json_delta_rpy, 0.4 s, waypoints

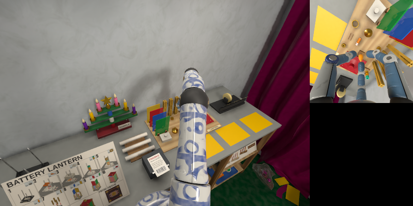R 558 -371 204, 0 0 -100, 100 1 0, 29, tips 0 -22 147, 20 11 146, -19 11 147. Base. Camera 16 112 858, 68 -34 -65, -45 -89 0

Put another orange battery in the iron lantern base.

{"arm": {"position": {"x": 0.7, "y": 0.3, "z": 0.7}, "index": {"index_x": 0.0, "index_y": 0.3, "index_z": 0.4}, "middle": {"middle_x": 0.0, "middle_y": -0.1, "middle_z": 0.0}}, "base": {"forward": 0.7, "left": -31.2, "turn_left": -0.1}}
